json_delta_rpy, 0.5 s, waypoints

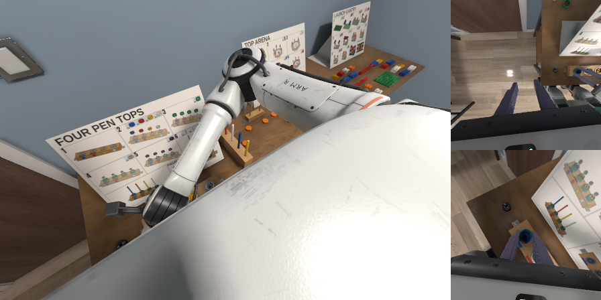R 314 95 53, 30 34 -89, 75 -66 1, 33. L 339 410 309, 0 0 -100, 11 -99 0, 44. Base. Head -34 57. Camera 127 -41 559, 46 -31 -83, -57 -82 0

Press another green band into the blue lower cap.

{"right": {"position": {"x": -0.4, "y": -0.8, "z": 0.2}, "rotation": {"roll": -0.7, "pitch": 0.6, "yaw": 0.0}, "grip": 0.39}, "left": {"position": {"x": 1.2, "y": 0.6, "z": 0.2}, "rotation": {"roll": 0.0, "pitch": 0.1, "yaw": 0.0}}, "head": {"pan": 0.1, "tilt": 0.0}}
